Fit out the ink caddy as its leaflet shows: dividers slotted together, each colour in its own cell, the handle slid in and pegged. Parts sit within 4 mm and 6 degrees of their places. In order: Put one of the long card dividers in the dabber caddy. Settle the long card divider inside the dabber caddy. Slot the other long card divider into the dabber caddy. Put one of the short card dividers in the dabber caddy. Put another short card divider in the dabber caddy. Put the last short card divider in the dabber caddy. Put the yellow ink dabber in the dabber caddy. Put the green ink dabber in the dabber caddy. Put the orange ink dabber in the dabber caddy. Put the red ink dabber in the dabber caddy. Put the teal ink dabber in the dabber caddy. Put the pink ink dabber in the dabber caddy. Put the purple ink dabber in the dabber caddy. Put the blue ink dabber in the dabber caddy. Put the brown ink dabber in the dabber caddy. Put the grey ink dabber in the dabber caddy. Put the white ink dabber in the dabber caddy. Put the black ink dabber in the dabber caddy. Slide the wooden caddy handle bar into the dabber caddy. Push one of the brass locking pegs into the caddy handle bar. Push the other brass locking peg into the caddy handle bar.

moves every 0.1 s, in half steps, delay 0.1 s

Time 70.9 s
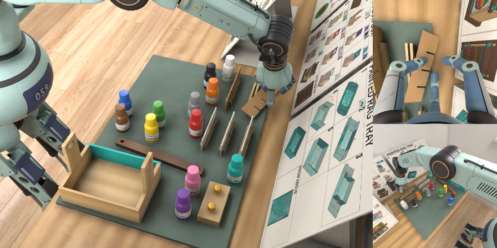C545 R565695473518593533570511429035t500475647i522512646m478513647e473611466

R494506503
R493502504503500500500
R490502507
R490498507
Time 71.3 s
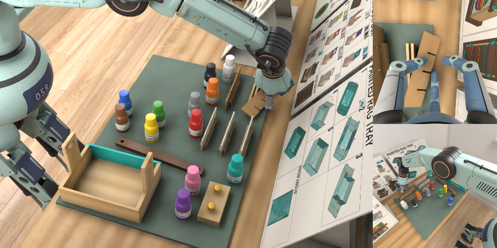C545 R564696473518591538570515430035t500475647i522512646m478513647e472609466

R490496507
R490496507
R488498508
R488496508
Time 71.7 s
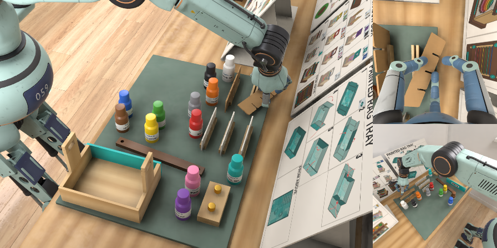C545 R562695475518591538570515430035t500475647i522512646m479514647e472604466

R491496508
R493498507m499498500
R491496505
R497492503
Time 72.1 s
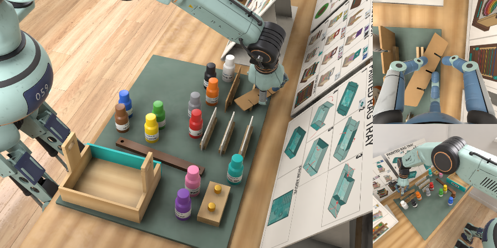C545 R560694476518591538570515430035t500475647i522512646m479513647e471600467

R506484497m499499500
R506474495497498500500
R500468497496498501500t500494500i505503500m495503500
R494478500486494505500t500483500i515509500m485509500
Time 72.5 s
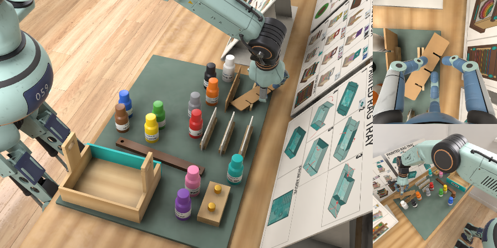C545 R560690476518591537570515430035t500474647i522513646m478512647e470598467

R489494500476490509500m486509500
R487502501469488510500
R487504498467486512500
R486506500467486512500
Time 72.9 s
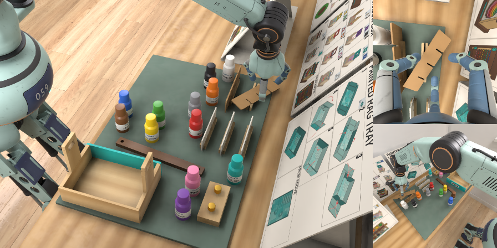C545 R558689475510597521575507434067t500458647i536521647m464521647e471597473

R486506500470486512500
R490504501477490511500
R494502500484494507500
hold
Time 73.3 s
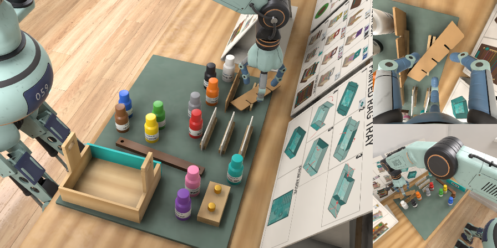C545 R555690475501600504580501440069t500458647i537521646m463521647e472599477

R499500501
hold
hold
R500500500
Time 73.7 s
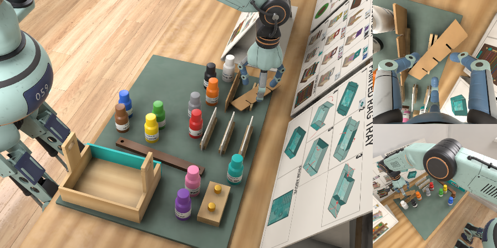C545 R555690474500600500580500441069t500458647i537521646m463521647e472600478

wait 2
R503510500499508501500t500498500i501501500m498501500
R504520502499516501500
R507526502500520500500
R506522500500520500500
